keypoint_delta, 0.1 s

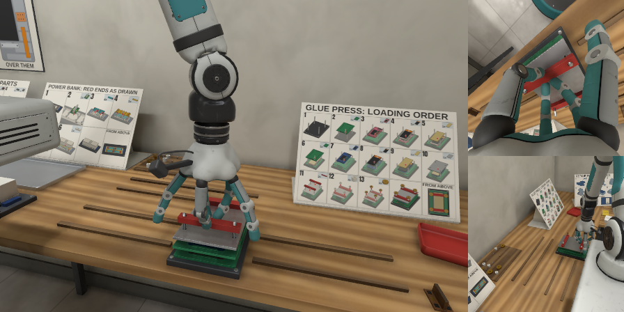R -33 270 438, 0 100 0, 23 0 97, 15, tips 0 -17 146, 90 -29 145, 9 11 146, -9 11 146, -89 -29 145. Base. Camera 361, 1 32 95, 100 -4 0

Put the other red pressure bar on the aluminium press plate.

R499505499505501516497501486t500515492i500500500m502491497r498491497l499500500 B500500500
